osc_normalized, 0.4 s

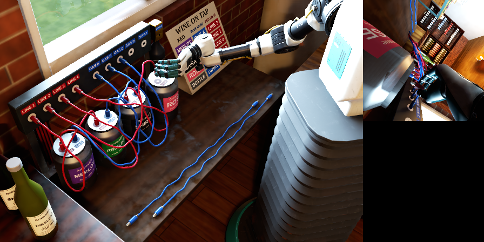R 519 -395 247, 99 -8 -6, 8 100 -3, 8, tips 16 35 125, 23 59 127, 3 57 126, -13 51 122, -28 52 109. Base. Camera 668 773 1187, -14 -68 -72, -98 19 1

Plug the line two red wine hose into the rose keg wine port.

[0.001, -0.003, -0.005, 0.002, -0.004, -0.008, 1.00, 0.000, 0.000, 0.000, 0.000, 0.000, 0.000, 0.000, 0.000, 0.000, 0.000, 0.000, 0.000, 0.000, 0.000, 0.000, 0.000, 0.000, 0.000]
